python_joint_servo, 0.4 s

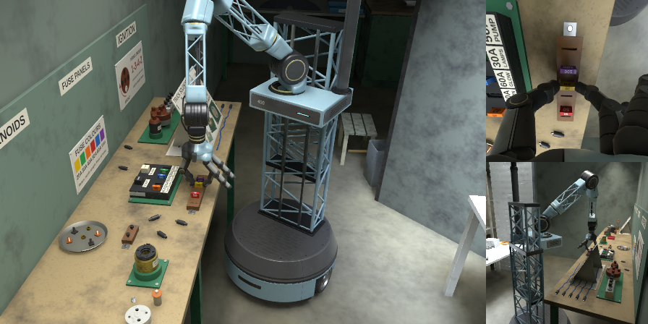R joints 35 44 36 120 -50 32 -80, 610 -50 48, 0 0 -100, -48 88 0, 26, tips 0 -25 177, 30 125 157, 0 24 179, -30 119 162. Torso joints 575. Camera 1707 895 1003, -71 -48 -52, -57 82 2
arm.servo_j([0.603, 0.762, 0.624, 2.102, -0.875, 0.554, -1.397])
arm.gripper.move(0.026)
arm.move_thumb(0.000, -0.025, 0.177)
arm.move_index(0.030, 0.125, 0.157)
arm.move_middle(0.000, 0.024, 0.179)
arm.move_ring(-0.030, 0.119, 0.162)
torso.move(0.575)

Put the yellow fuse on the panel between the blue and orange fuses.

arm.gripper.move(0.008)
arm.move_thumb(0.000, -0.002, 0.167)
arm.move_index(0.030, 0.113, 0.166)
arm.move_middle(0.000, -0.011, 0.163)
arm.move_ring(-0.030, 0.111, 0.168)
